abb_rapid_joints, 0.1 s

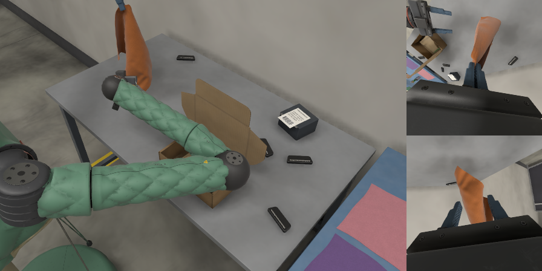R joints 78 34 -83 134 29 -63 65, 634 112 215, 63 62 -47, -70 71 0, 59. L joints 115 53 -91 102 116 -86 7, 750 234 437, 10 -33 -94, 72 67 -16, 3. Torso joints 620. Base. Camera 25 -889 1052, 51 48 -72, 69 -72 1
T_ROB_R: MoveAbsJ [78.4,33.9,-82.8,133.7,29.4,-63.0,64.6], vmax, fine, tool0;
T_ROB_R: g_MoveTo 59.4;
T_ROB_L: MoveAbsJ [115.1,53.2,-91.1,102.4,116.0,-86.1,6.7], vmax, fine, tool0;
T_ROB_L: g_MoveTo 2.8;
Set_torso [619.6];
Set_base [0.0,0.0,0.0];

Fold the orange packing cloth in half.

T_ROB_L: g_MoveTo 5.5;
Set_base [-0.1,0.1,0.0];
